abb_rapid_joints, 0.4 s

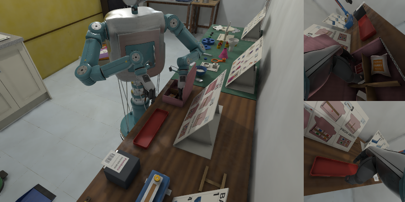R joints 67 27 -69 118 30 -95 62, 484 -72 166, 7 -8 -99, 98 19 6, 34, tips 15 13 124, 15 80 125, 6 44 74. L joints 15 47 -38 131 20 -65 31, 395 176 44, 9 0 -100, -90 43 -8, 34, tips 15 -13 125, 15 -81 125, 6 -44 74. Torso joints 331. Base. Camera 1178 -295 772, -72 25 -65, 35 94 -2
T_ROB_R: MoveAbsJ [67.4,27.4,-69.3,117.6,30.2,-95.0,61.9], vmax, fine, tool0;
T_ROB_R: g_MoveTo 34.0;
T_ROB_R: Set_thumb [15.1,13.0,124.0];
T_ROB_R: Set_index [15.0,80.3,125.2];
T_ROB_R: Set_middle [5.9,43.7,74.4];
T_ROB_L: MoveAbsJ [14.7,47.3,-38.5,131.0,19.6,-65.1,31.3], vmax, fine, tool0;
T_ROB_L: g_MoveTo 33.7;
T_ROB_L: Set_thumb [15.3,-13.3,124.5];
T_ROB_L: Set_index [15.0,-80.5,125.4];
T_ROB_L: Set_middle [6.4,-43.6,74.0];
Set_torso [331.5];
Set_base [0.0,0.0,0.0];

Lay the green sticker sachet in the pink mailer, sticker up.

T_ROB_R: g_MoveTo 34.1;
T_ROB_R: Set_thumb [15.2,13.1,124.0];
T_ROB_R: Set_index [15.0,80.1,125.1];
T_ROB_R: Set_middle [5.7,43.7,73.8];
T_ROB_L: MoveAbsJ [28.6,48.6,-36.2,140.2,37.4,-79.0,25.7], vmax, fine, tool0;
T_ROB_L: g_MoveTo 33.3;
T_ROB_L: Set_thumb [15.2,-13.7,124.5];
T_ROB_L: Set_index [14.9,-80.3,125.4];
T_ROB_L: Set_middle [6.5,-43.6,74.1];
Set_base [-0.1,-0.2,0.0];
